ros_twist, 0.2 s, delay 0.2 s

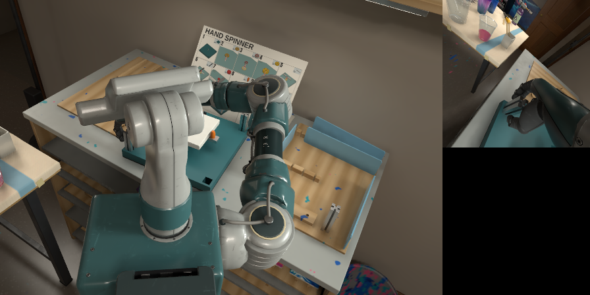R 587 116 923, -1 0 -100, 56 83 0, 35, tips 15 22 124, 23 72 125, 6 72 125, -10 40 62, -21 39 56. Base. Camera -275 -7 1708, 72 -14 -68, -11 -99 9

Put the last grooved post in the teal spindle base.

twist: {linear: {x: 0.001, y: 0.004, z: 0.089}, angular: {x: 0.00, y: 0.00, z: 0.00}}
gripper: {position: 0.035}
thumb: {thumb_x: 0.000, thumb_y: 0.000, thumb_z: 0.000}
index: {index_x: 0.000, index_y: 0.000, index_z: 0.000}
middle: {middle_x: 0.000, middle_y: 0.000, middle_z: 0.000}
ring: {ring_x: 0.001, ring_y: 0.001, ring_z: 0.008}
little: {little_x: -0.002, little_y: -0.001, little_z: 0.007}
cmd_vel: {linear: {x: 0.000, y: 0.000}, angular: {z: 0.00}}
